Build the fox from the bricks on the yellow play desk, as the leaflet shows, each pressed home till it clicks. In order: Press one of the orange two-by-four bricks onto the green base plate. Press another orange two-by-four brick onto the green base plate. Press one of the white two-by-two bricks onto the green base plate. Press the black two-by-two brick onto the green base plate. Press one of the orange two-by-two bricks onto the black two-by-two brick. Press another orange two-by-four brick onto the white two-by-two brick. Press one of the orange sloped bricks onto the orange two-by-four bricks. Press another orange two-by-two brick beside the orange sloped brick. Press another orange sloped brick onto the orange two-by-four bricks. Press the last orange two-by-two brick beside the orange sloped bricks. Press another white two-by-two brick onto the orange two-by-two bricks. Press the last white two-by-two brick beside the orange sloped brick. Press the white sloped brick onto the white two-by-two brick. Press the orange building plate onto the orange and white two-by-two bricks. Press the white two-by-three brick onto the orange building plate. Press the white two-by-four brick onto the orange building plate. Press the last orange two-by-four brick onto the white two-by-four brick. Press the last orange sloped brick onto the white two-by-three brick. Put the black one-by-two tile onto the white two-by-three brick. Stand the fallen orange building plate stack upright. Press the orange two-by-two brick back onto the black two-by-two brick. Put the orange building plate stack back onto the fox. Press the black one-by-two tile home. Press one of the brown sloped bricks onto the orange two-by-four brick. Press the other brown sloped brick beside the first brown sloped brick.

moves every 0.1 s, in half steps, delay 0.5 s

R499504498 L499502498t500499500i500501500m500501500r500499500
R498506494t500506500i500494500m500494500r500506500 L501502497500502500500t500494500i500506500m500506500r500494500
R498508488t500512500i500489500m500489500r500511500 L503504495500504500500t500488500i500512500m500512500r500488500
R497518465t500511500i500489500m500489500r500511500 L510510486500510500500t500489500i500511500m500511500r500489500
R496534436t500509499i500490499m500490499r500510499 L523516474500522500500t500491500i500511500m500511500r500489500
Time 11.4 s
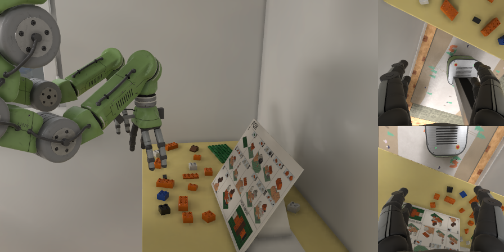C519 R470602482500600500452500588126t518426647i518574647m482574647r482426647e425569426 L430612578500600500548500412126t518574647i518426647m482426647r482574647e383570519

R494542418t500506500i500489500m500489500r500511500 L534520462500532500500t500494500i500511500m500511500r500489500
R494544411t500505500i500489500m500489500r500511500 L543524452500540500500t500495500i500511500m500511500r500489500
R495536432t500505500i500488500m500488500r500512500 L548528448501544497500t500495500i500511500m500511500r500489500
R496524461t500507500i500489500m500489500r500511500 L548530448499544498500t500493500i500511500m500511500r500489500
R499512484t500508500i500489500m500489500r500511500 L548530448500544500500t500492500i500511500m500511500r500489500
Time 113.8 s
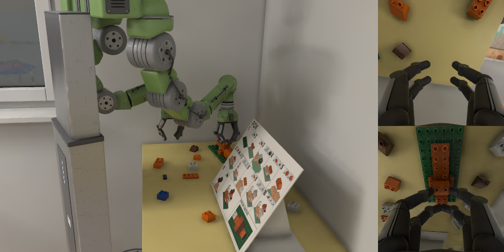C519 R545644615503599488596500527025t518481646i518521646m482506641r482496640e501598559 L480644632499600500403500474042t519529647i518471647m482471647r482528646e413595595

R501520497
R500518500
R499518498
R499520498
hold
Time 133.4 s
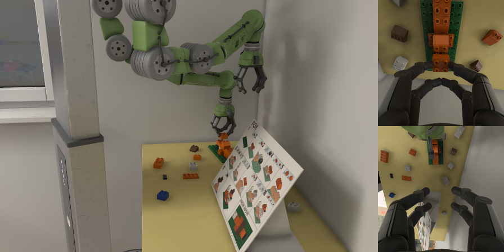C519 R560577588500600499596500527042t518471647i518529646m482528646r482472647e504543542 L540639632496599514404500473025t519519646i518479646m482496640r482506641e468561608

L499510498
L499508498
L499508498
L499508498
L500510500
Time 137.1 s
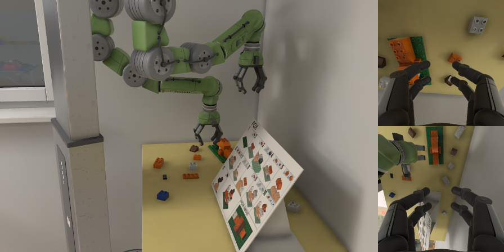C519 R560577588500600499596500527042t518471647i518529646m482528646r482472647e504543542 L520641606498599515402500482042t519529646i518471647m482471647r482529646e445568599

hold
hold
L500504500
hold
hold
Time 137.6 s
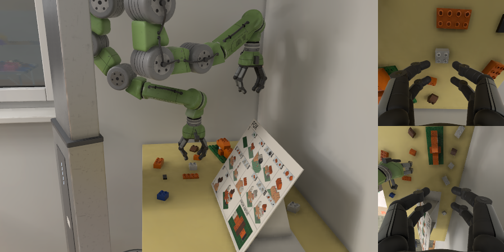C519 R560577588500600499596500527042t518471647i518529646m482528646r482472647e505543542 L505649588499599515401500489042t519529646i518471647m482471647r482529646e434570597

hold
L500506500
L500510500
L500516500
L499522498
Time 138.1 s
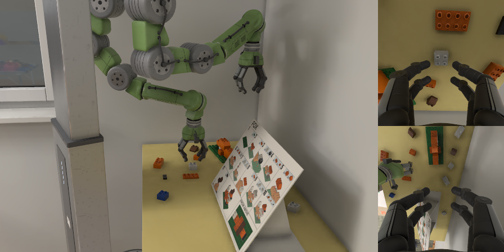C519 R560577588500600499596500527042t518471647i518529646m482528646r482472647e505543542 L505650588498599515401500489042t519529646i518471647m482471647r482529646e434570597

L499524498498502501500
L498522501t500498500i500503500m500503500r500497500
L500518500499500498500t500492500i500509500m500509500r500492500
L497514499t500489500i500512500m500512500r500488500
Lt500490500i500506500m500505500r500490500
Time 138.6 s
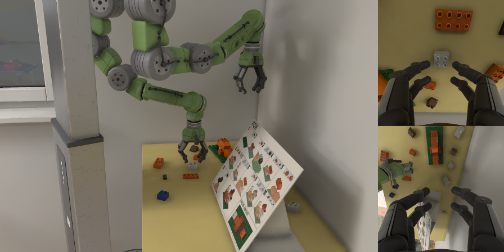C519 R560577588500600499596500527042t518471647i518529646m482528646r482472647e505543542 L505652588498599514401500489042t518529646i518471647m482471647r482529646e434571596

L500504500t500501500i500500499m500506500r500495500
Lt500495498i500511496m500508497r500493497
Lt500483493i500529488m500525489r500478490
Lt500471486i500541478m500536478r500466479
Lt500468484i500543475m500531479r500469480
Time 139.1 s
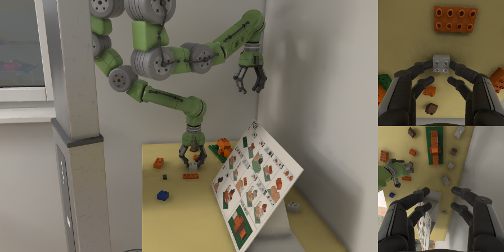C519 R560577588500600499596500527042t518471647i518529646m482528646r482472647e505543542 L505656588498599514401500489028t518522647i518478647m482480647r482520647e435572596

L497502499t500467483m500527482
Lt500468484i500543475r500473483
hold
hold
L500498500
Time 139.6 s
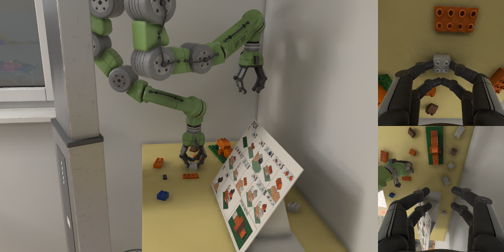C519 R560577588500600499596500527042t518471647i518529646m482528646r482472647e505543542 L506656588499599514401500489025t518521646i518480646m482496641r482506641e435572596

L501492502
L504476507
L512462517500498500500
L526458542500496500500
L543460566501494502500
L560466588501490502500
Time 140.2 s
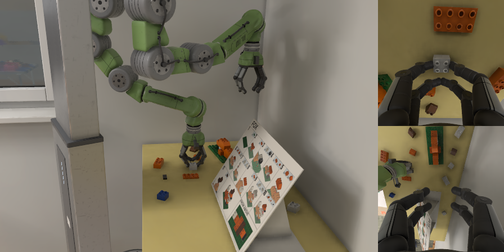C519 R560577588500600499596500527042t518471647i518529646m482528646r482472647e505543542 L505656588499599514401500489025t519521646i518480646m482496641r482505641e435572596

L568474600500490500500
L571476607500490500500
L571476607500490500500
L568478606502490499500
L564482599502492499500
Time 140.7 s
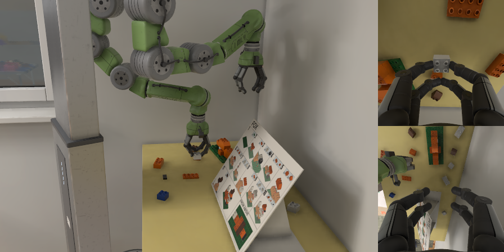C519 R560577588501600499596500527042t518471647i518529646m482528646r482472647e505543542 L511646597498599513401500487025t519521646i518480646m482496641r482505641e438569597

L551492580500492500500
L538500557
L520506529502498499500
L508506510
L501506502
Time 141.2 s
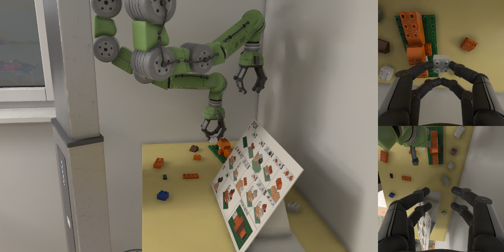C519 R561578588501600499596500527042t518471647i518529646m482528646r482472647e504543542 L530639625496599512403499477025t519521646i518480646m482496641r482505641e458564605

hold
hold
hold
hold
hold
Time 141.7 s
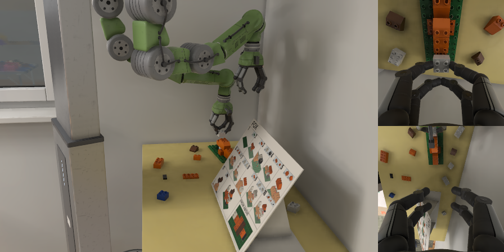C519 R561578588500600499596500527042t518471647i518529646m482528646r482472647e504543542 L539639639495599512404498473025t519521646i518480646m482496641r482505641e469560612

hold
hold
hold
L499500498
hold
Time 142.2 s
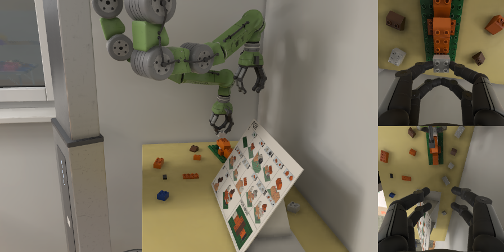C519 R560577588500600499596500527042t518471647i518529646m482528646r482472647e504543542 L539639639495599512404498473025t519521646i518480646m482496641r482505641e469560612

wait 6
L500504500
L498510501501500497500
L498514501
L498518501
L500518500
L500516500
